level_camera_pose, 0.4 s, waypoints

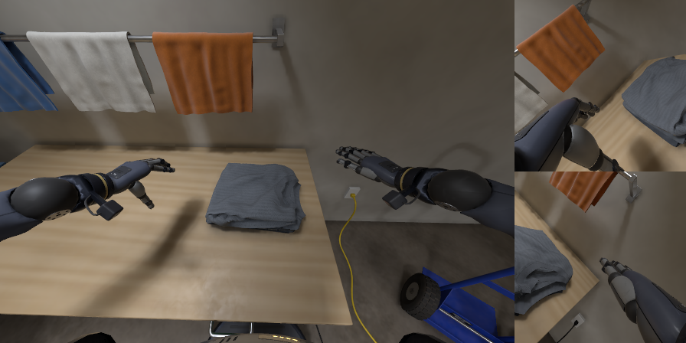R 287 391 336, -10 94 31, -30 -33 89, 29, tips 56 104 74, 27 144 97, 4 153 102, -18 145 97, -40 123 85. L -287 392 319, 12 94 31, -34 34 -88, 96, tips 21 10 124, 21 -106 124, 4 -107 126, -13 -108 121, -29 -103 103. Base. Head 0 46. Camera 1393, 0 72 70, 100 0 0
R572598334490594531470467589029t500500500i500500500m500500500r500500500l500500500 L428598330512594531466534412096t500500500i500500500m500500500r500500500l500500500 B500500500 E500500

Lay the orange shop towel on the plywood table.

R572598334489594531468467589055t515438538i496473522m500474519r503482515l503495506 Lt494502499m500501500r500501501l501498499 B500500499
